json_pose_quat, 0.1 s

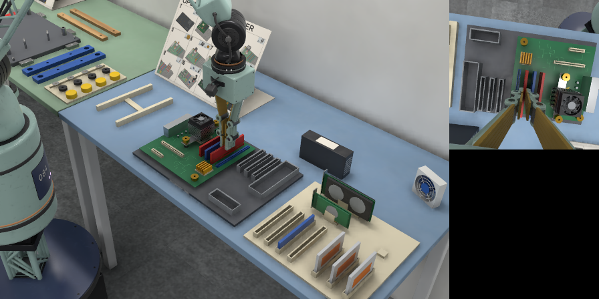R 702 -20 850, 0 0 -100, -72 70 0, 6. Base. Camera 700 -1223 1744, 0 79 -61, 100 1 1
{"arm": {"position": [0.702, -0.020, 0.850], "rotation": [0.000, 0.388, -0.922, 0.001], "gripper": 0.006}, "base": [0.000, 0.000, 0.000]}

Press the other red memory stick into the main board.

{"arm": {"position": [0.702, -0.020, 0.849], "rotation": [0.000, 0.388, -0.922, 0.000], "gripper": 0.000}}
